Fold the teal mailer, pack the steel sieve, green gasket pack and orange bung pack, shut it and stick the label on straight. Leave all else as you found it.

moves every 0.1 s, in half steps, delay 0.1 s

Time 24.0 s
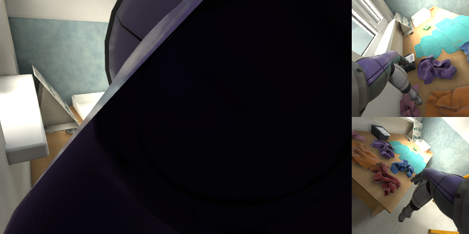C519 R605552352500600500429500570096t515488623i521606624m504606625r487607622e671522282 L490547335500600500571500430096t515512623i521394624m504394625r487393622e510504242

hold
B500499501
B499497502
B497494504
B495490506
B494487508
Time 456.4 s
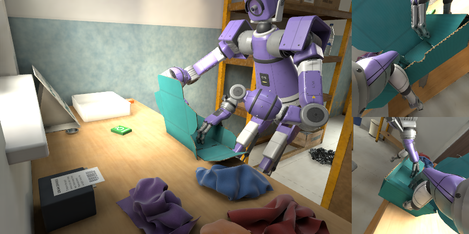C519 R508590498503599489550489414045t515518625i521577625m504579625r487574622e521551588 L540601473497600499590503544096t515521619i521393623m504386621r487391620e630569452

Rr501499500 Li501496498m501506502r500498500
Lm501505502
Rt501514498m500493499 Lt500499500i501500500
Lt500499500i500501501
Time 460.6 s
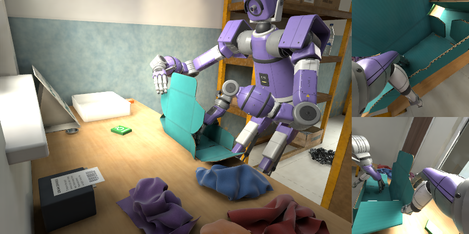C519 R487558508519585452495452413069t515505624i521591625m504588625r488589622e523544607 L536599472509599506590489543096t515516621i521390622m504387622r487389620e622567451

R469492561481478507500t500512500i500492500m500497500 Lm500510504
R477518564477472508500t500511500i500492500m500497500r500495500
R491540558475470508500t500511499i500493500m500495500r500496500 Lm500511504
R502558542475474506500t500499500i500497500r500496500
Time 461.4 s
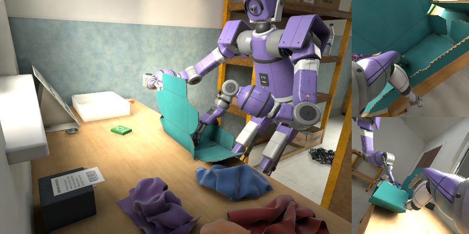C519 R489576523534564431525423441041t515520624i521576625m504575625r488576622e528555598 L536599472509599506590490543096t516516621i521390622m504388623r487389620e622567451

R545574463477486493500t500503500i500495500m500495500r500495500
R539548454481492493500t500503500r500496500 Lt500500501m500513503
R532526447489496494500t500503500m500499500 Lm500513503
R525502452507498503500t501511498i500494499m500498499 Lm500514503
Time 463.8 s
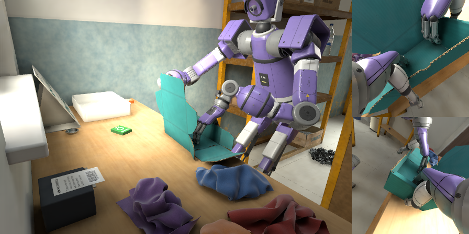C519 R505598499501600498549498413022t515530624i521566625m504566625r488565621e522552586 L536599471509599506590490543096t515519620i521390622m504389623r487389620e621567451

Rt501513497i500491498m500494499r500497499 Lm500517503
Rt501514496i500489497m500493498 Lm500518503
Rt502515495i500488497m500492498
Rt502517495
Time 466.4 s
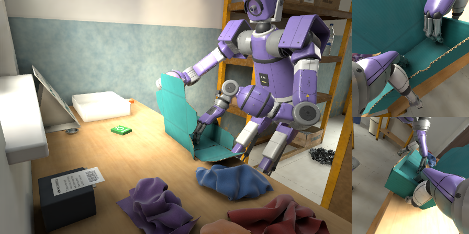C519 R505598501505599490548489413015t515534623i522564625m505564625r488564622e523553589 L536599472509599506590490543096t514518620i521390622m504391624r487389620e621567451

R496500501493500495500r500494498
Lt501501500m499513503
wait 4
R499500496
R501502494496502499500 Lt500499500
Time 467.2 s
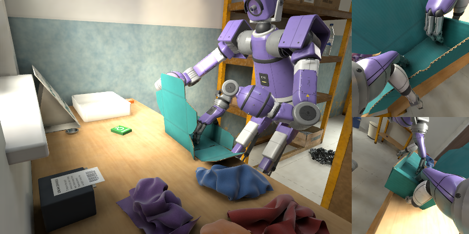C519 R505598501507599488548486414015t516534623i522564625m505564625r487564622e524553589 L536599472509599506590490543096t515519620i521390622m504391624r487389620e621567451

R501502494493500497500 Lm499512503
R500502498493500497500
R496500503491500495500
R493500507489502494500
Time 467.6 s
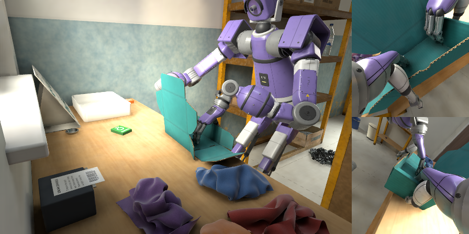C519 R505598501509598483548481414015t516534623i522564625m505564625r487563622e524554590 L536598472509599506590490543096t515518620i521390622m504390624r487389620e621567451

R491500509489502494500t502522491i499483493m500490495r501493498 Lt499500500
R491500509491500495500 Lt499501500
R493498507t501519493i499482493m500488495r501492497
Lm500512502
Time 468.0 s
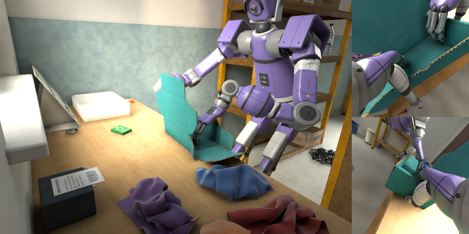C519 R505598501512597478548475416013t516537622i522565625m504565626r487564622e525555590 L536598472509599506590490543096t514519620i521390622m504390624r487389620e621567451

Lm499511502
Lt500499500
Lm499511503
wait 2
R500498500504502501500t501515494i498484494m500489494
R503498495509504505500t500510497i499489496m500492496r501494498
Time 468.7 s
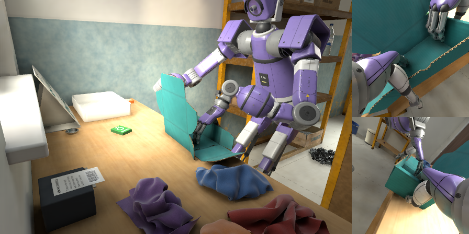C519 R505598501512597479548475416013t515536622i522564625m504564626r487564622e525555590 L536599472509599506590489543096t515519620i521390622m504390623r487389620e621567451

R505500493513504508500t500504499i500496499m500497499r500498500
R507500491518502509500t500501500i501502501m500502501r500502500
R507504491520500509500t501501499i501503500m500503500r500503500
R505506491522500511500t501501499i500503500m500503500r500503500 Lm499511504
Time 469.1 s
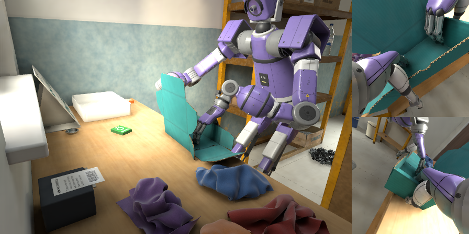C519 R505598501505599490547488413019t515532623i522566626m504566626r487565622e523553588 L536599472509599506590489543096t515519620i521390622m504390623r487389620e621567451

R505506491520500511500t501501499i500503500m500503500r500503500e483486482
R503506493515500508500t500498501i499498500m500498500r500496499
R500504500506500501500t501505500i499494499m500496499r500493499
R498502502495500497500t501513497i499490497m500494498 Lm499510503
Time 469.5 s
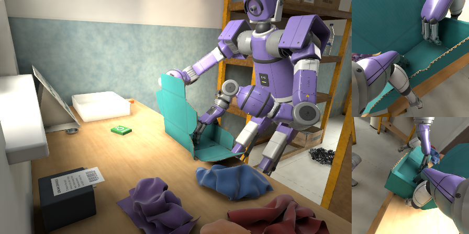C519 R506598500499600502548502412025t515528624i522567626m504567626r487566622e521551586 L536598472509599506590490543096t515519620i521390622m504390624r487389620e621567451

R495500507489500494500t503524492i499487496m500492497r500497499
R495498509485500492500t503528488i499486495m501492497r500496499
R497496507482500491500t503525490r500496499 Lt501501500
R496494503482500491500t503522491i499488496m500494498
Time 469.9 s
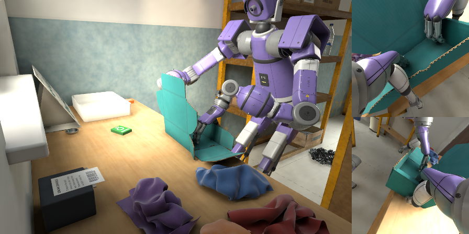C519 R505599502503600494548493412007t515538621i521560624m504561624r487561621e523552590 L536598472509599506590490543096t514519620i521390622m504391624r487389620e621567451

R496494501487500494500m500494498r501497499 Lt501500500
R496494499491500495500t502521491i500486495m500493497r501496499 Lm499509503
R498494498i500485495m500492497
Rt502521491
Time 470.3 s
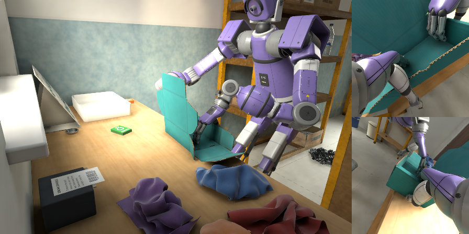C519 R505598502508599486547484413005t515540622i521560624m504560624r488560621e524553591 L536598472509599506590490543096t515519620i521390622m504391624r487389620e621567451

Rt502522491m500492497r500496498
Lm499508503
hold
Lm499508502
Lt499500500
hold
R500498498500500502500 Lm499508503
R499500496509500505500
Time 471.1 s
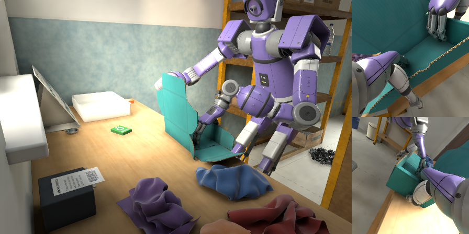C519 R505598502508599486547484413005t515539622i521559625m504560624r487560621e524553591 L536598472509599506590489543096t514519620i521390622m504390623r487389620e621567451

R501502494518500509500
R501504494520500511500
R501504494520502511500 Lm500508503
R501506496520502511500
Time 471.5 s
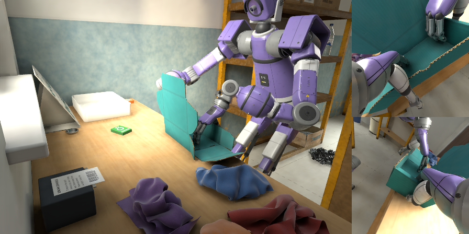C519 R505599502501600497548497412005t515539623i521558625m504559624r488559621e521551588 L536599472509599506590489543096t514519620i521390622m504390623r487389620e621567451

R501510496518500509500
R501512496513500506500t502524489i499488495r500498500 Lt501499500
R500512498509500505500 Lt501498501
R500512500 Lt501498501
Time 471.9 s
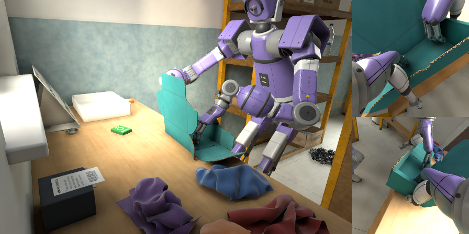C519 R505599501495600508547509412005t515538623i521557624m504558623r488558620e520550585 L536599472509599506590489543096t515518620i521390622m504390623r487389620e621567451

R500512500504500499500 Lt500498501
hold
Lt500498501
hold
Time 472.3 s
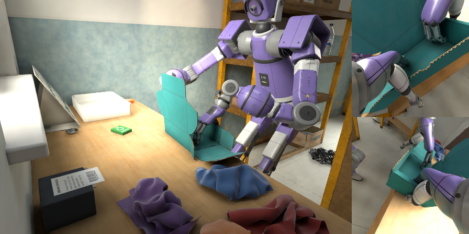C519 R505599501495599509548510413005t515538623i521557624m504558623r487558621e520550584 L536599472509599506590489543096t515516621i521390622m504390623r487389620e621567451

hold
R498506500496500499500t500521491i500492498m501496499
R498502500491500495500t500514494i500495498m501497499
R500500500493500495500t500505498i500498499m500499499r500499500
R500500500495500497500t501500500i499499499m499499499r500500499 Lt500499500
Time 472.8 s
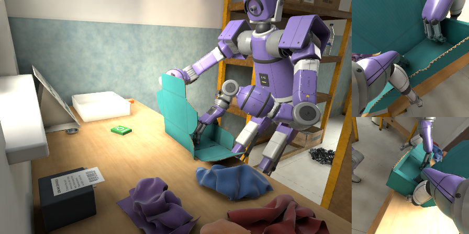C519 R505598501497600504548505412007t515537623i521558624m504559624r487558621e520550586 L536599472509599506590489543096t515516621i521390622m504390623r487389620e621567451

Rt500501500
Ri500499500m500499500
hold
Rr500500501
Rt500503499m500499499 Lt499501500
Ri500498499
Rt500504499m500498499r500499500
Lt500500499m500508504
Rt500501500i500502501m501502501r500500501
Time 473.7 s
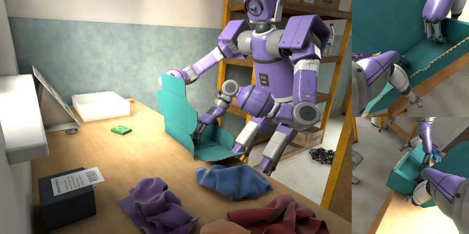C519 R505598501498600503548504412008t515536624i521559624m503559624r487559621e521550586 L536599472509599506590489543096t515516621i521390622m504390623r487389620e621567451

Rt501504499i499500500r500498501
Rt501505499m500501501r500498500
R500500500 Lt500500501
Rt500504499i500499500r500498499 Lm499508502
Rt500503499
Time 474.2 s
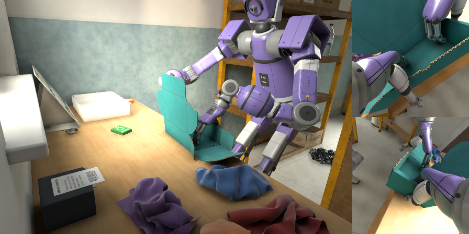C519 R505598501498600503548504412009t515536624i520560625m504560625r487559622e521550587 L536598472509599506590490543096t515517621i521390622m504390624r487389620e621567451

Rt501502499
Rt501501500i501500500
R500500500500500498500t500501500i501500500r500499500
R498500500497500496500t500501500i499500500r500501500
R498498500495500497500t500499500i499501500m500501500 Lt501499500
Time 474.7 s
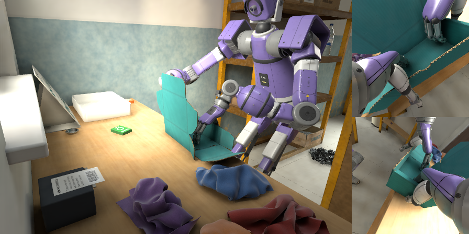C519 R505598501499600503548503412010t515535624i521560625m504560625r487559622e521551587 L536599472509599506590489543096t515517621i521390622m504390623r487389620e621567451

R498492500493500497500t500498500i499502500m500503500r500502500 Lm500507503
R498480500493500497500t500497500i500503500m500503500r500503500 Lt501499500
R498468502495500497500t500497500i500503500m500503500r500502500 Lt500499500
R498468502t500498500r500502499 Lm500507502
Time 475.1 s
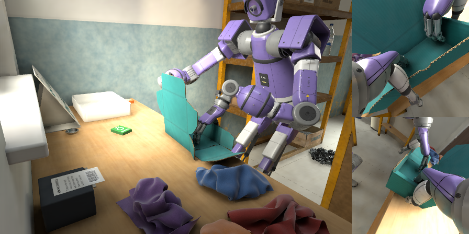C519 R505595501501600498548498412016t514533624i520563625m504564625r487563623e521550588 L536598472509599506590489543096t516515621i521390622m504390623r487389620e621567451

R498484500 Lt500501500
R498496498
Ri500499499
Rm500499499r501499500 Lt499500500m499507503
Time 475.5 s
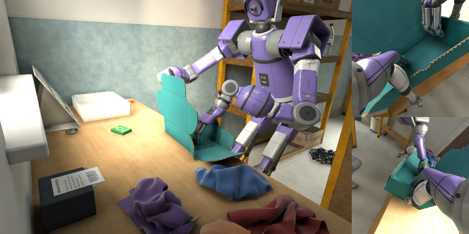C519 R505592502501600498548498412019t514532624i520566625m504566625r487565622e520549588 L536599472509599506590489543096t516517621i521390622m504390623r487389620e621567451

R500510498t500496500i501501499m500501499r501504500
R503526491i501502500m500502500
R505534491502500502500t501495500i501505500m500504500r500505499 Lt500499500
R503530491507500503500m501504500r500502500
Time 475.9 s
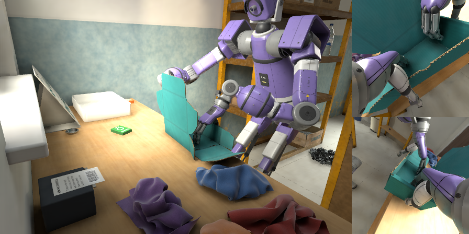C519 R506596501501600499548498412025t514528624i521568625m504568625r487568622e521551587 L536599472509599506590489543096t515516621i521390622m504390623r487389620e621567451

R501520494507500503500t501499500i500502500m501501500r500499500
R499510496507500503500i500499500
R498504502500502502500t500504500i500497500m500501500r500495500
R495500507493500497500
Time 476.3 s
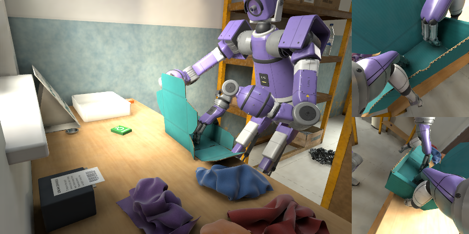C519 R506598500499600502548502412027t515527624i521569625m504570625r487568622e521551586 L536599472509599506590489543096t515516621i521390622m504390623r487389620e621567451

R493500509487500492500t500504500i500493500r500499500
R493498509484500490500t500503500i500491500r500501500
R493498509482500491500t500503500i500502500
R495498507485500492500t500503500
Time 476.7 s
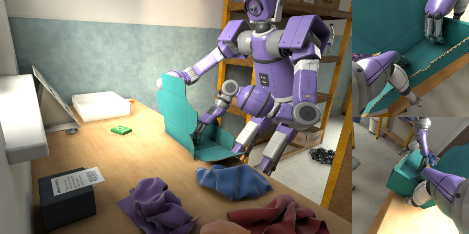C519 R505598502505599491548489413021t515532624i522565625m504571625r487567622e523552590 L536599472509599506590489543096t515516621i521390622m504390623r487389620e621567451

R497498505491500495500t500503500m500501500
R498500500502500500500t500503500
R499502496509500505500t500503500i500501500 L508518501
R501502496513500508500t499503500 L508512501504500487500m500508504
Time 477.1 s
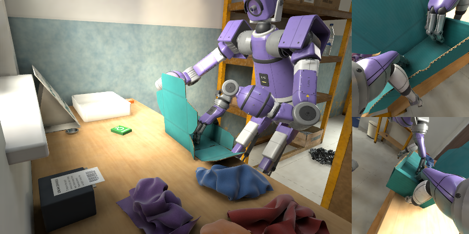C519 R505598502506599490548488413020t516535624i521570625m504572625r487568622e523552590 L536599472509599506590489543096t515516621i521390622m504389623r487389620e621567451

R501502496513500508500t499503500 L510492500
Rt500503500i500501500 L510462502504502487500
R500500500t500504498i499498500m500499500r500498499 L505430503501504496500t500499501i500502501m500503500r500503501e469480482
Rt502516493i499491498m500496499r500496499 L497408507497504507500t500495502i500505502
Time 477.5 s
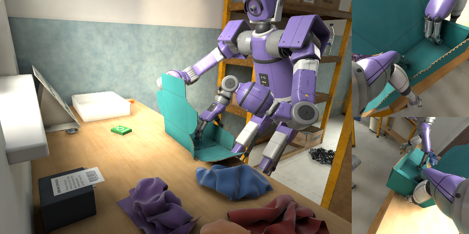C519 R505598502502600496548495412019t515537624i521570625m504572625r487568622e522552589 L538591472514599506590485541096t515516621i521390622m504397627r487390620e618565450

Rt503526488i499485496m500492498r501495498 L491398509494504515500t500499501i500504502
Rt503525488i500485496r501495499 L488394514493506519500t500497502i500502501r500503501
Ri500485496m500495499r501495499 L484392515491506520500t500492502i500504501m500503500r500506501
Rt502517492i500485496m500496499r500496499 L482388513493506519500t500498501i500502501m500502500r500501501
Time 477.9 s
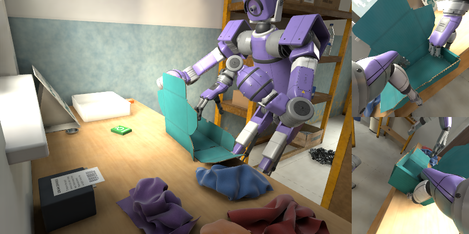C519 R505598502502600496548495412005t516547621i521566624m504566624r488566621e522552589 L535568475500600500592500538096t515512623i521395624m504396625r487395621e609561448

L479394509495508517500t500495501i500503501m500505500r500504500
Rt502518491i499485495m500496499r500496499 L477396510494508515500t500495501i500505501m500505500r500505500e434444482
Rt502519491m500495499 L471398508496506511500i500507501r500505500e434418464
Ri499485495 L465404507497504507500t500495500i500505500m500505500r500505500e439400457
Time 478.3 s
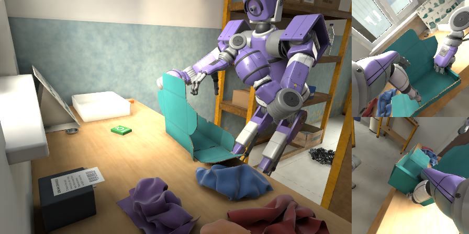C519 R505598502502600496548495412004t516546621i521565624m504565624r488565621e522552589 L529545476489599496594512533088t515505625i521402626m504401625r487400622e595549443

L452414503499504504500i500503500m500505500r500505500e446394464
L435420500t500497500i500503500r500505500e449388473
L420434492t500496500i500504500m500504500r500505500e460394480
L408456484m500502500r500503500e469416493
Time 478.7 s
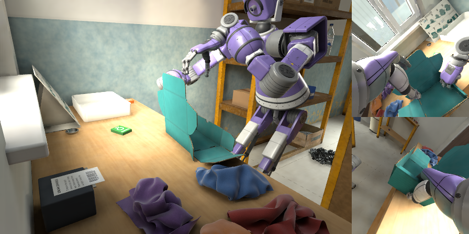C519 R505598502502600496548495412004t516546622i521565624m504565624r488565621e522551589 L516528476488599495594513532079t515500625i521406626m504407625r488406622e584525437

L412492477t500497500i499500500e479460505
L428532479t500491501i500503501m500503500
L457558484t500499500i500499500m500501500
Ri499484495m500495498r500496499 L489568496t500496500i500503500m500502500
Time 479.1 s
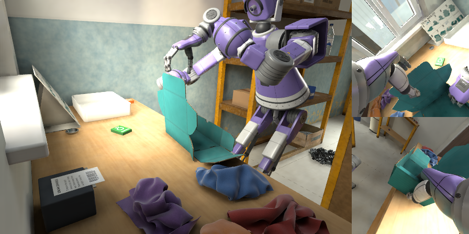C519 R505598502502600496548495412004t516546622i521565624m504565624r488565621e522551589 L501531472488599496594513532070t515494625i521409626m504409625r488407621e581522439

L507554503t500493500i500504500m500502500
L507528505t500504499i500500499m500499500
hold
hold
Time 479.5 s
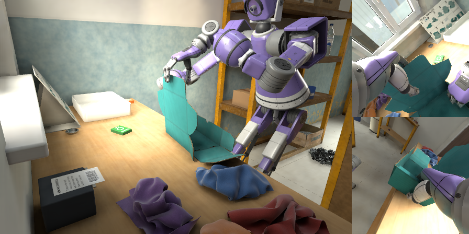C519 R505598502502600496548495412004t516546622i521564625m504565624r487564621e522551589 L502538473487599496594514532071t515495625i521409625m504409625r488407621e584527438

Lt500503500
hold
hold
Rt501519491m501494498r501496499
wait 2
Rt500513494i500489496m500497498 L506500501498502502500
Rt499508497i500492498m500498499r500497499 L510498500
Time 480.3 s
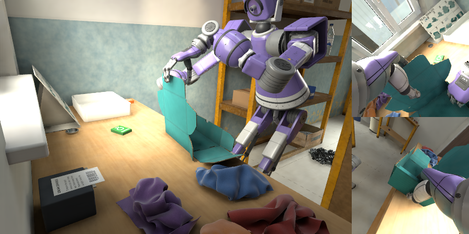C519 R505598502502600496548495412004t516545622i521564625m505564624r488564621e522551589 L503538473487599496594514531075t515498624i521408625m504409625r488407621e584527438

Rt499505498i500494498m500499499r500498499 L516498502498502502500
Rt499503499i500496499 L521498503500502502500
Rt499503499i500497499m499500500r500499500 L532500511
Rt499502500 L543500520
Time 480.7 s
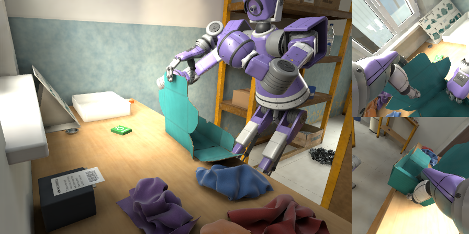C519 R505598502502600496548495412006t515544623i521564625m504565624r488564621e522551589 L507538474485599495594516530075t515498624i521408625m504409625r488407621e586528436

Rt500502500m500501500 L548500525
Ri500497499 L549500527e509502493
Rm500501501 L540502522
L526500514
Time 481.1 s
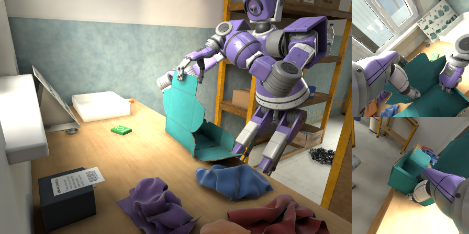C519 R505598502502600496548495412007t515543623i521565625m504566624r488564621e522551589 L517538479484599495594516530075t515498624i521408625m504409625r488407621e589529435

Ri500498500
Rt500502499 L502500502
Li500501501
Rm500499500
Ri500497499
Li500502500
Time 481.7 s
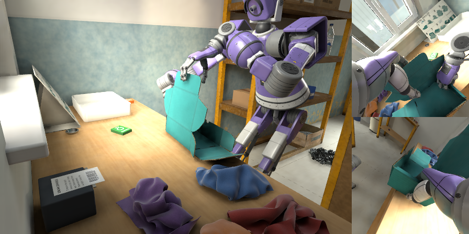C519 R505598502502600496548495412007t515543623i521565625m504566625r488564621e522551589 L519538480485599495594516530075t515499624i521408626m504409625r488407621e589530435

Rt500504499i500496499
Rt501514495i499491498m500497499r500498499 Li500502500
Rt502523489i499485495m500494497r500496499
Rt503525487i499484494m500493497
Ri500483494r500496499 L500496500
Rt503524488 L496474499
Rr500496498 L493454497498500502500t500498500i501500500m500502500r500503500
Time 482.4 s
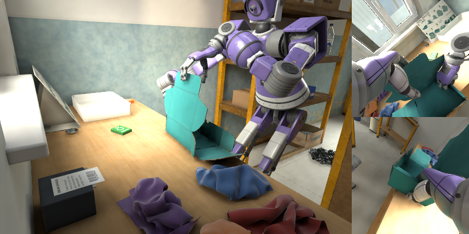C519 R505598502502600496548495412004t515545623i521564625m504564624r487564621e522551589 L519537480485599495594515530075t515499624i521408626m504409625r488407621e588528436

L500464498499504504500t500497500i500501500m500501500r500506500
L512490500499510506500t500490500i500505500m500503500
L533528505499522506500t501481499i499511500m500506499
L548558509499532506500t501480499i499512500m500506499r500502500
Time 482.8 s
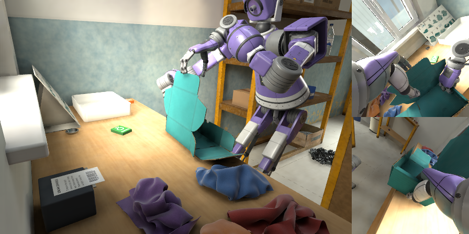C519 R505598502502600496548495412004t516545623i522564625m504564624r487563621e522551589 L520532480481598495595519524066t515492625i521411626m504411625r488413621e591529433

L551574516500534510500t501478498i500513500m500507500
L542580522500530512500t500490499i500507500m500503500
L529588532501522518500t500488497i500514498m500512499r500504500e586556495
L518596540502518524500t499509501i501500499m500502500r500503500
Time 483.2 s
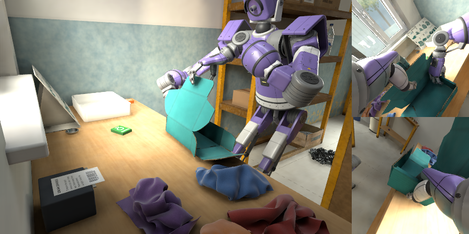C519 R505598502502600495548495412004t515545623i522563625m504564624r487564621e522551589 L529547484472596499596528502036t516470623i520421626m504418625r488414621e610541430

L511598545503516530500t499511502i501498500m500504501r500508500
L506604550503514532500t499509502m500503501r500507500
L505600558503508532500i501500501r500507500
L504598564503502530500t500498500m500502500r500504500
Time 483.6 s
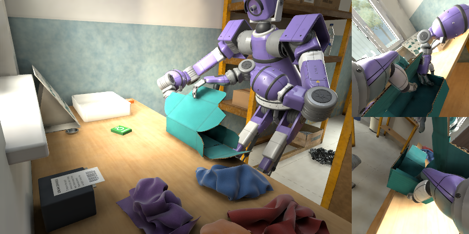C519 R505598502501600496549496413003t511545622i522562624m503565624r487567621e522552590 L530565493450587504586550494045t515478624i520416625m503420626r488423622e627556437

Rt511524488i499487495m501493498r501493498 L502602577503496530500t500494499i501507500m501504499e557588596
Rt515524489i499489496 L499604583502492526500
R498502500500500500500t512527487i499490497r501497500 L496502501500500500500r501501500e500500500
Rr501499501 L493488483500508486500r502502500
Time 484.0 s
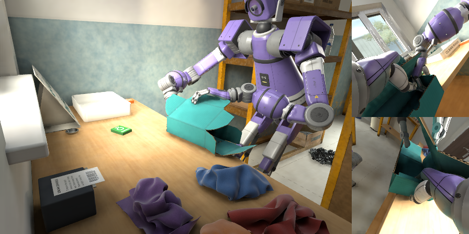C519 R506600504499600494549495413003t505541623i521556621m504562621r486567619e524552592 L530575503429570498570571500051t515474624i515406624m500410626r485418622e636568451

R497502494 L488500490t500497499m502510499r501501500
Rt511527487m500494499r501495499 Lt501497499i501506500r500501500
Ri499489496r501496499 Lt501497499m501505499
Lt501498500i501507500
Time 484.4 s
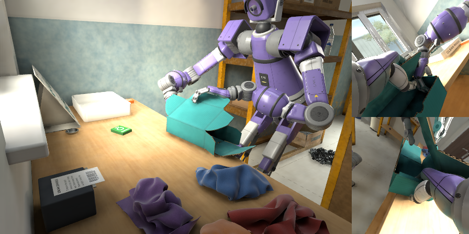C519 R505600504500600494549495413003t506543623i521558623m504563622r487568621e523552591 L529571500432573499573568497038t516471623i519415625m503420625r487422622e635566448

Lt500499500i501506500r500501500
L498502502504500483500t500501500i500503500m500502500
L498492502507498469500t500501500i500501500m500501500r500499500
L498480502505498467500t500502500i500499500m500499500r500498500
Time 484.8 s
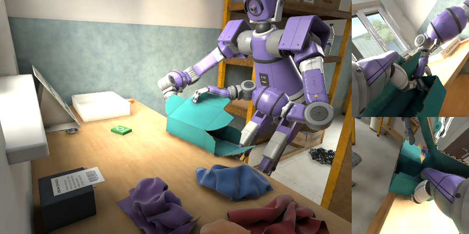C519 R505600504500600494549495413003t506543623i521558623m504563622r488568621e523552591 L530570500437578500578563499038t516470622i519414625m503419625r487423622e630565447

L498472502502498473500t500501500i501501500m500501500r500499500
L496460503501498482500i501500500m501500500r500499500e438484493
Rt511526488 L492450499500496488500t500502500i501500500m500499500r500498500
L485442492499502492500t499511501i501493500m500493500r500492500
